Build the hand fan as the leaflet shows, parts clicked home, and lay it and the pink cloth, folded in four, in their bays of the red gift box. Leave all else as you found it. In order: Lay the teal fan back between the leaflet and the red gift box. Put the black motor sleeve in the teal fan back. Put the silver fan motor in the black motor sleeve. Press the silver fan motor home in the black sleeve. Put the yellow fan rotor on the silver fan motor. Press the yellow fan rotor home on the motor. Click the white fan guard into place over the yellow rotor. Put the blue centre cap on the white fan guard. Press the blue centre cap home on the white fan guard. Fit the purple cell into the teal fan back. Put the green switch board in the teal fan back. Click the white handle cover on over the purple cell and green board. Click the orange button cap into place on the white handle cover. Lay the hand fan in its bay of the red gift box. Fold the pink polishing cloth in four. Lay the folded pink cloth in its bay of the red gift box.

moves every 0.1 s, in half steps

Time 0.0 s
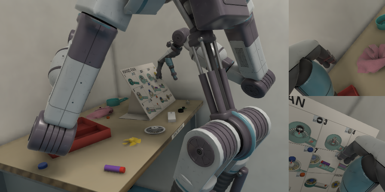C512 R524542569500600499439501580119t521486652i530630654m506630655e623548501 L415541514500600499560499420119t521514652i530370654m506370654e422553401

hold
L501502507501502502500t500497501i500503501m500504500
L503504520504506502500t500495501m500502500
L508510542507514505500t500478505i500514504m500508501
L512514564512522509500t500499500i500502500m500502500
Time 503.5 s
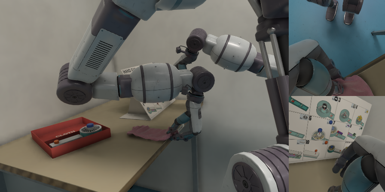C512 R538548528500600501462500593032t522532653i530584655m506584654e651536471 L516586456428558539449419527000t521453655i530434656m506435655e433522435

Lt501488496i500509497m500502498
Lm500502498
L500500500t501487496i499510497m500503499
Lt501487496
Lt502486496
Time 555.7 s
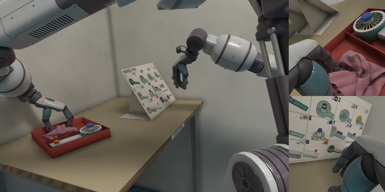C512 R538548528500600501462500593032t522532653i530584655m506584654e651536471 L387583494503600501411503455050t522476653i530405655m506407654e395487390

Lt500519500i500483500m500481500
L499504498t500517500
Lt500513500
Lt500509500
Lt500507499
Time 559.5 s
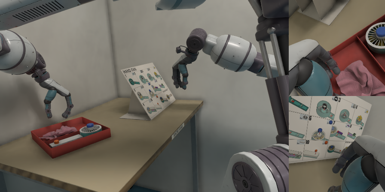C512 R538548528500600501462500593032t522532653i530584655m506584654e651536471 L388565493481597484426475437046t522476653i530409655m506408655e391473382

L517532509495500504500t500496500i500505500m500505500e503510520
L516534508t500497500i500505500m500505500
L512530506497500502500t499497500
L504526502t499500500i500501500m500501500
L503524500t500495499i500504499m500502499
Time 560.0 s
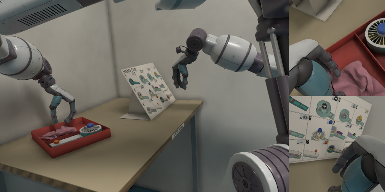C512 R538548528500600501462500593032t522532653i530584655m506584654e651536471 L391573494479596482427472438036t521471653i530415655m506414654e392476386

L500524500t500499500i500501500m500501500
L500524500t500497500i500502500m500501500
L497520500t501492499i500505499m500503500
L496516498t500500501i500499500m500499500
L498514497t500502500m500499500
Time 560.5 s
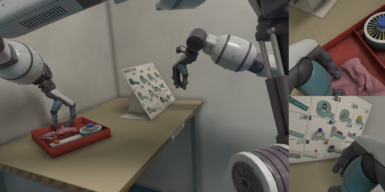C512 R538548528500600501462500593032t522532653i530584655m506584654e651536471 L390578494479596482427472438028t522466653i530418654m506416654e392479387

L496512495
L493508495
L489504493t500501500
L491502492
L490500490
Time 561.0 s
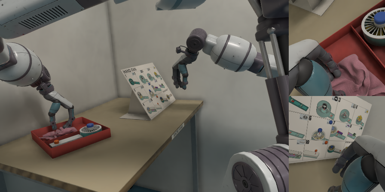C512 R538548528500600501462500593032t522532653i530584655m506584654e651536471 L389580492479596482427472438033t521469653i530416655m506415654e392479386

L490500490
L488500491
L488502491
L488502491
L491502492
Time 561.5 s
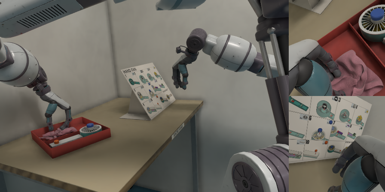C512 R538548528500600500462500593032t522532653i530584655m506584654e651536471 L386580490479596482427472438033t521469653i530416655m506415654e392478385

L495500494
L496500495
hold
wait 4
L499500498
L498500497
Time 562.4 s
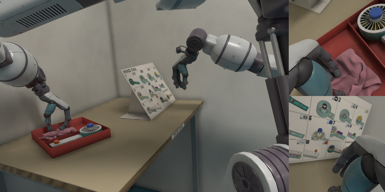C512 R538548528500600501462500593032t522532653i530584655m506584654e651536471 L385580489479596482427472438033t521469653i530416655m506415654e392478384

L493500495
L491500492
L488500491
L488500491
L491500492
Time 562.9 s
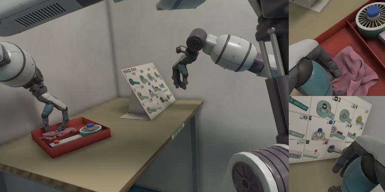C512 R538548528500600501462500593032t522532653i530584655m506584654e651536471 L383580487479596482427472438033t521469653i530416655m506415654e392477383

L491500492
L491500492
L489500493
L492500493
L493500495
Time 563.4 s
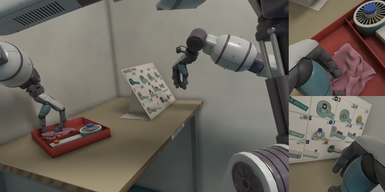C512 R538548528500600501462500593032t522532653i530584655m506584654e651536471 L380580485479596482427472438033t521469653i530416655m506415654e392477382

hold
hold
hold
L499500498
L495500497
L491500492
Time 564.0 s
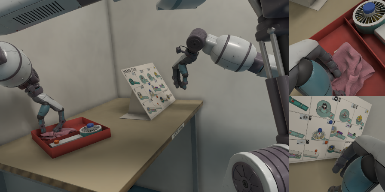C512 R538548528500600500462500593032t522532653i530584655m506584654e651536471 L379580484479596482427472438033t521469653i530416655m506415654e391476381

L488500491
L487500490
L487500490
L488500491
L492500493
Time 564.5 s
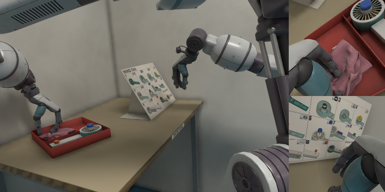C512 R538548528500600501462500593032t522532653i530584655m506584654e651536471 L376580482479596482427472438033t521469653i530416655m506415654e391476380

hold
hold
L500498500502500499500
hold
hold
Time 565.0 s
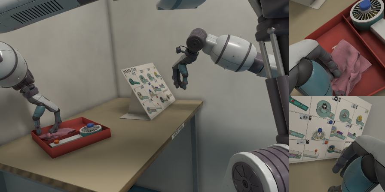C512 R538548528500600501462500593032t522532653i530584655m506584654e651536471 L376580482479596482427473438033t521469653i530416655m506415654e391475379

hold
L501494502
L501484502
L503472500
L509466498
L522468496
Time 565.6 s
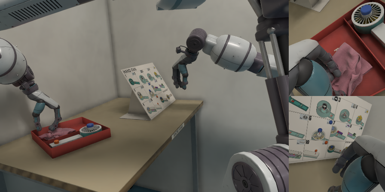C512 R538548528500600500462500593032t522532653i530584655m506584654e651536471 L377576482479596482427473438033t521469653i530416655m506415654e391473378

L536474494
L548484493
L553492494
L553500489
L550504489
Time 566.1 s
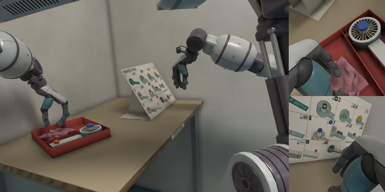C512 R538548528500600500462500593032t522532653i530584655m506584654e651536471 L388571480479596482427473438033t521469653i530416655m506415654e390469374

L539508492
L528506493
L513504497
hold
hold
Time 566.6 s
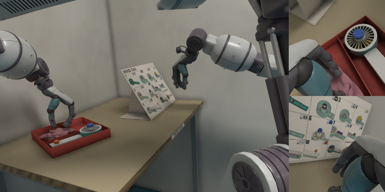C512 R538548528500600501462500593032t522532653i530584655m506584654e651536471 L395572479479596482427473438033t521469653i530416655m506415654e390469373

hold
hold
L500506500
L501514502e501500507
L501522502
L501524502
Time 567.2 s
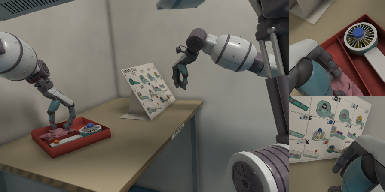C512 R538548528500600501462499593032t522532653i530584655m506584654e651536471 L395574479479596483427473438033t521469653i530416655m506415654e390469374

L500528497
L496520495
L492512493
L490508490
L490504487
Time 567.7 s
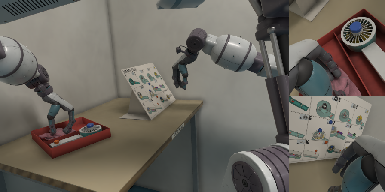C512 R538548528500600501462500593032t522532653i530584655m506584654e651536470 L394579478480596482427473438033t521469653i530416655m506415654e390471374

L490502487
L489500489
L489502489
L490500490
L494500492
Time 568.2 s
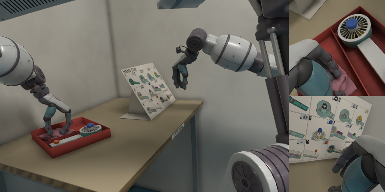C512 R538548528500600500462500593032t522532653i530584655m506584654e651536470 L391579475480596482427473438033t521469653i530416655m506415654e390469372

hold
hold
hold
L500496500
L500490500
L498478501498500501500
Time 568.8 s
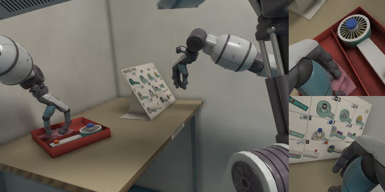C512 R538548528500600500462500593032t522532653i530584655m506584654e651536470 L391578474480596482427473438033t521469653i530416655m506415654e390468371

L498470504
L493464513
L489464524502500499500
L483466536
L479468544502500499500
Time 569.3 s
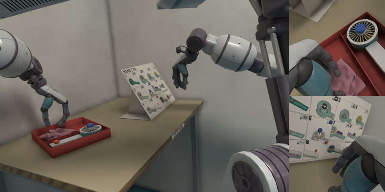C512 R538548528500600501462500593032t522532653i530584655m506584654e651536470 L388569480480596483427473438033t521469653i530416655m506415654e390468373

L477470549502500499500
L479472544503500498500
L483480534
L487486523
L496494511500500500500
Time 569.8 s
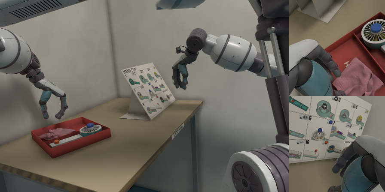C512 R538548528500600501462500593032t522532653i530584655m506584654e651536470 L383564489481597484426475437033t521469653i530416655m506415654e390471379

hold
L500500500
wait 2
L499506498508500491500
L498516497515500480500
L491528492527500466500
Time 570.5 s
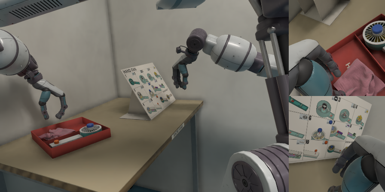C512 R538548528500600500462500593032t522532653i530584655m506584654e651536470 L384565489487599489425483436033t521469653i530416655m506415654e391472378

L488536491535500457500e502516480
L485538491536500459500
L489538496531500465500
L494530499521500478500
L499528498
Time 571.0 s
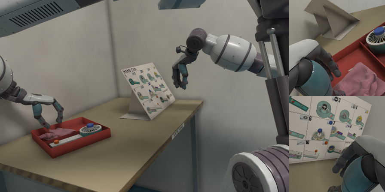C512 R538548528500600501462499593032t522532653i530584655m506584654e651536471 L383574488517597515426523437033t521469653i530416655m506415654e392479376

L500522497
L499520498
L499520498
L499520498
L496516495
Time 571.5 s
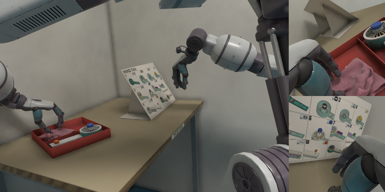C512 R538548528500600501462500593032t522532653i530584655m506584654e651536471 L383579488518597515426524437033t521469653i530416655m506415654e393482378

L491510492
L489504489
L489500489
L489500489
L489500489
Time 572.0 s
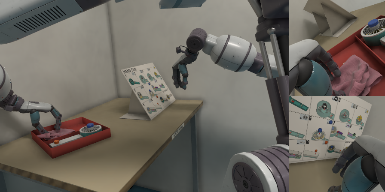C512 R538548528500600501462500593032t522532653i530584655m506584654e651536471 L380580486518597515426524437033t521469653i530416655m506415654e393483377

L490500490
L495500494
L498500497
hold
hold
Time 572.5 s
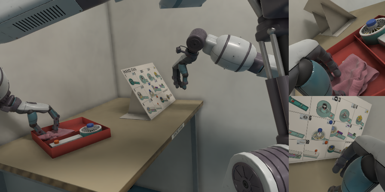C512 R538548528500600501462500593032t522532653i530584655m506584654e651536471 L379580484518597515426523437033t521469653i530416655m506415654e393482376

hold
L501494502
L501488502
L502476503497498502500
L505468503493498508500
L512456509485500517500
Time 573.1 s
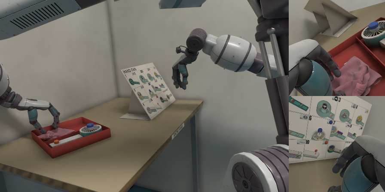C512 R538548528500600501462500593032t522532653i530584655m506584654e651536471 L379576485516598513426520436033t521469653i530416655m506415654e392479375

L518452514477500526500
L526448520469500535500
L527450522465500540500
L522460521472500535500
L514474515479500524500e500492523
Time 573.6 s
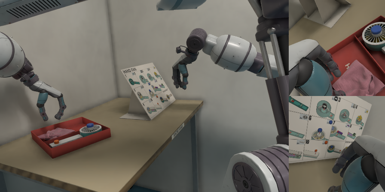C512 R538548528500600501462500593032t522532653i530584655m506584654e651536471 L383565488487599489425483436033t521469653i530416655m506415654e390471377

L505486506489500511500e500492516
hold
L500502497498500501500
hold
hold
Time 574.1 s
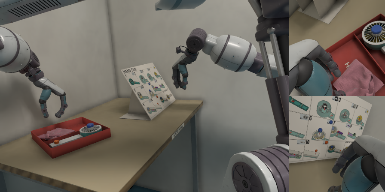C512 R538548528500600501462500593032t522532653i530584655m506584654e651536471 L384563488482597484426476437033t521469653i530416655m506415654e390470379

hold
L502492496502500499500t500504500i500496500m500496500
L504482492502498499500t500507500i500492500m500493500
L508466484503494498500t500510500i500490500m500490500
L514454476503492495500t500511500i500489500m500489500
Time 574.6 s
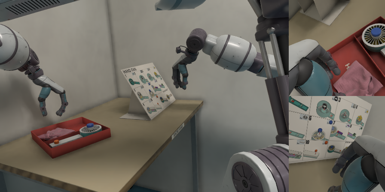C512 R538548528500600500462500593032t522532653i530584655m506584654e651536471 L385560487483597485427477435047t521475653i530408655m506408654e390468376

L520444461505488493500t500511500i500489500m500489500
L528444448507482492500t500511500i500489500m500489500
L536448429510476490500t500510500i500491500m500491500
L540452415511470489500
L546458406513466487500
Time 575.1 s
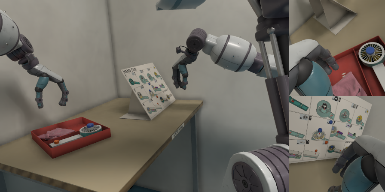C512 R538549528500600500462500593032t522532653i530584655m506584654e651536471 L391547475490599489436485424076t521490653i530393655m506393654e390449357

L547462402514464489500
L547466407513466490500e537394402
L540470418511470491500
L530480441508476494500
L518488461506484495500
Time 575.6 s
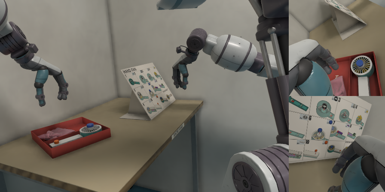C512 R538548528500600500462500593032t522532653i530584655m506584654e651536471 L403538452499600499462498408079t521492653i530392655m506392654e398425334

L509496483
hold
L500502500
hold
hold
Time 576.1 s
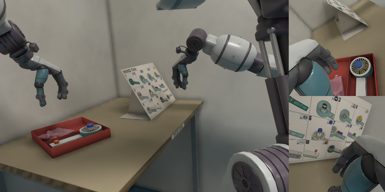C512 R538548528500600500462500593032t522532653i530584655m506584654e651536471 L405537450500600500464500407079t521492653i530392655m506392654e400423332

hold
hold
hold
hold
hold
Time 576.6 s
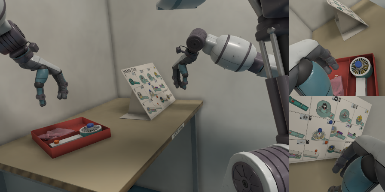C512 R538548528500600501462500593032t522532653i530584655m506584654e651536471 L405537450500600500464500407079t521492653i530392655m506392654e400423332

hold
hold
hold
hold
hold
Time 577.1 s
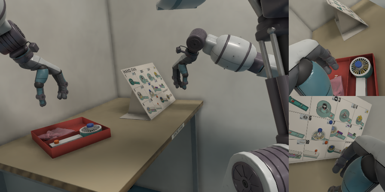C512 R538548528500600501462500593032t522532653i530584655m506584654e651536471 L405537450500600500464500407079t521492653i530392655m506392654e400423332

done
